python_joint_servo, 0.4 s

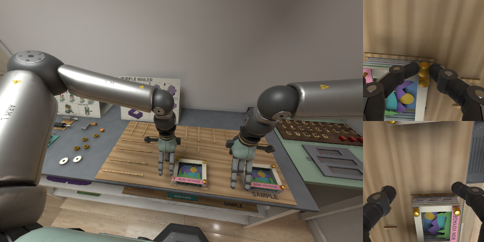R joints 123 40 -116 132 -71 14 -1, 411 -176 140, 3 0 -100, -100 0 -3, 67, tips 0 -43 145, 23 102 129, 0 42 146, -23 101 131. L joints 110 27 -112 119 -70 10 1, 437 100 88, -1 0 -100, 100 0 -1, 10, tips 0 15 145, 23 -88 140, 0 -13 147, -23 -80 144. Torso joints 671. Base. Camera 137 9 603, 72 8 -69, 11 -99 0
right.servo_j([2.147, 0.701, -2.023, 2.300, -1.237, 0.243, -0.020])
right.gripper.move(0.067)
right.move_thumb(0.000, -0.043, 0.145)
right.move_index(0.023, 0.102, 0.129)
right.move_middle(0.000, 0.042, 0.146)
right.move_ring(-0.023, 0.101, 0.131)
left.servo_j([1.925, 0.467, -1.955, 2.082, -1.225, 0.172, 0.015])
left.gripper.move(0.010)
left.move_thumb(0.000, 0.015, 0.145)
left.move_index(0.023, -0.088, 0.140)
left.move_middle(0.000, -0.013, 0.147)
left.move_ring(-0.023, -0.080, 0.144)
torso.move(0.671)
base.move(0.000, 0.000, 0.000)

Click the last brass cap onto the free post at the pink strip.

right.servo_j([2.214, 0.883, -2.058, 2.360, -1.312, 0.263, -0.150])
right.gripper.move(0.070)
right.move_thumb(0.000, -0.045, 0.145)
right.move_index(0.023, 0.103, 0.129)
right.move_middle(0.000, 0.043, 0.146)
right.move_ring(-0.023, 0.103, 0.128)
left.servo_j([1.921, 0.366, -1.880, 2.264, -1.219, 0.149, 0.295])
left.gripper.move(0.000)
left.move_thumb(0.000, 0.007, 0.142)
left.move_index(0.023, -0.084, 0.143)
left.move_middle(0.000, 0.001, 0.141)
left.move_ring(-0.023, -0.079, 0.145)
